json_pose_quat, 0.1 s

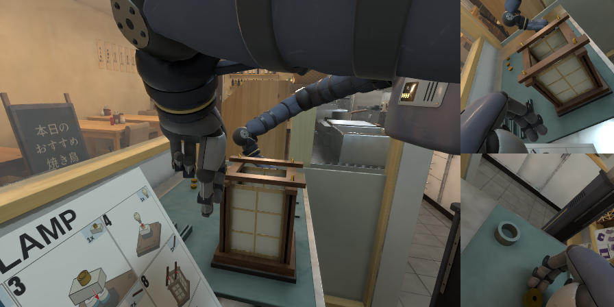R 377 -352 27, 0 0 -100, -94 34 0, 27, tips 15 26 125, 23 67 126, 6 68 125, -10 40 66, -21 39 59. L 521 230 244, 0 0 -100, 0 100 0, 20, tips 15 -29 124, 24 -65 125, 6 -64 125, -10 -40 66, -21 -39 60. Base. Camera 482 520 380, 4 -97 -24, -100 -5 2
{"right": {"position": [0.377, -0.352, 0.027], "rotation": [0.002, -0.574, 0.819, 0.001], "gripper": 0.027, "thumb": [0.015, 0.026, 0.125], "index": [0.023, 0.067, 0.126], "middle": [0.006, 0.068, 0.125], "ring": [-0.010, 0.040, 0.066], "little": [-0.021, 0.039, 0.059]}, "left": {"position": [0.521, 0.230, 0.244], "rotation": [0.000, -0.001, -1.000, 0.001], "gripper": 0.020, "thumb": [0.015, -0.029, 0.124], "index": [0.024, -0.065, 0.125], "middle": [0.006, -0.064, 0.125], "ring": [-0.010, -0.040, 0.066], "little": [-0.021, -0.039, 0.060]}, "base": [0.000, 0.000, 0.000]}

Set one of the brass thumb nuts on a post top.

{"right": {"gripper": 0.017, "thumb": [0.015, 0.031, 0.125], "index": [0.023, 0.061, 0.126], "middle": [0.006, 0.063, 0.125], "little": [-0.022, 0.039, 0.059]}, "left": {"thumb": [0.015, -0.029, 0.125], "index": [0.023, -0.064, 0.126], "ring": [-0.010, -0.040, 0.065], "little": [-0.021, -0.039, 0.059]}}
